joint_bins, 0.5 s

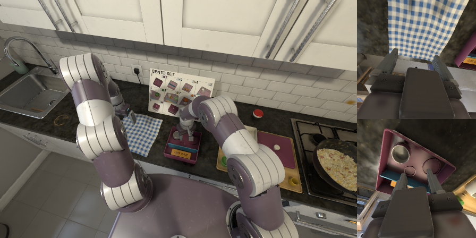R joints -37 46 28 73 0 32 0, 428 85 76, 1 1 -100, 60 -80 0, 53. L joints 35 35 12 100 0 33 -35, 394 426 167, 0 0 -100, 0 -100 0, 94. Torso joints 871. Base. Camera 13 21 828, 57 14 -81, 25 -97 0

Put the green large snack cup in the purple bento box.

166 79 163 191 128 78 146 188 128 128 128 128 128 128 128 255 128 128 128 128
